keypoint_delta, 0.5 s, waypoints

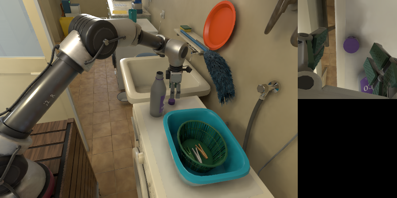R 160 530 722, 9 99 9, -3 10 -99, 77. Camera 615, 2 63 77, 100 -4 0

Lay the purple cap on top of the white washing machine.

R502400502549447577559508519
